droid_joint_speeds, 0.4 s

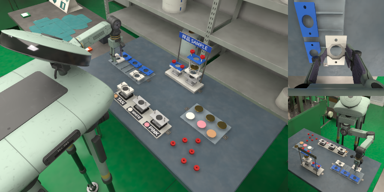R joints -75 105 80 85 76 100 89, 703 281 73, 0 0 -100, -98 20 0, 53. Torso joints 577. Base. Camera -110 -538 899, 55 40 -73, 59 -81 0

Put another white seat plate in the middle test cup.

[-0.16, 0.13, -0.25, 0.62, -0.28, 0.04, -0.54, 0.62, 0.000, 0.000, 0.000, 0.000]
